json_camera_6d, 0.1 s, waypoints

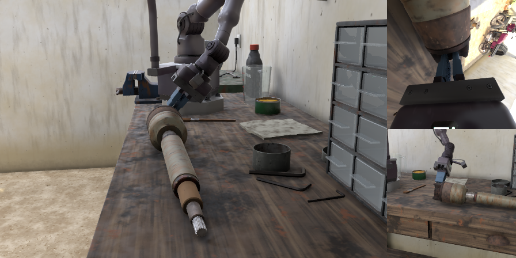R -53 -65 1027, -63 76 17, -76 -57 -32, 9. Camera 1169, -2 -97 -25
{"arm": {"position": [-0.053, -0.065, 1.027], "rotation": [0.148, 0.328, -0.933, -0.759, -0.567, -0.320], "gripper": 0.009}}

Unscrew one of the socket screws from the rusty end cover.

{"arm": {"position": [-0.051, -0.062, 1.030], "rotation": [0.153, 0.330, -0.931, -0.509, -0.782, -0.361], "gripper": 0.000}}
